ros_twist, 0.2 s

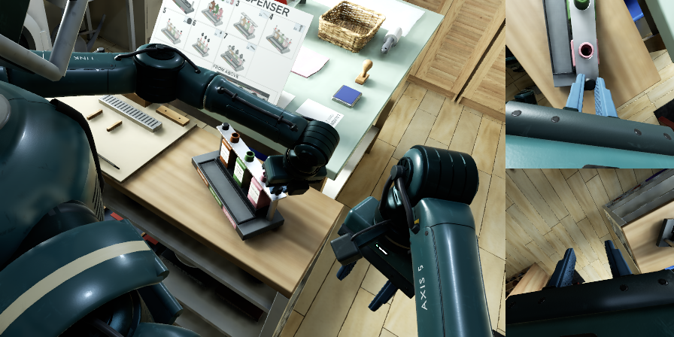R 359 -340 1075, 0 0 -100, 1 100 0, 46. L 512 -69 933, 18 33 -92, 88 -47 1, 17. Base. Camera 5 -396 1536, 57 46 -69, 73 -66 16

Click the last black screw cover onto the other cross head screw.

right_twist: {linear: {x: 0.000, y: 0.000, z: 0.000}, angular: {x: 0.00, y: 0.00, z: 0.00}}
right_gripper: {position: 0.046}
left_twist: {linear: {x: -0.001, y: -0.003, z: -0.022}, angular: {x: 0.00, y: 0.00, z: 0.00}}
left_gripper: {position: 0.000}
cmd_vel: {linear: {x: 0.000, y: 0.000}, angular: {z: 0.00}}
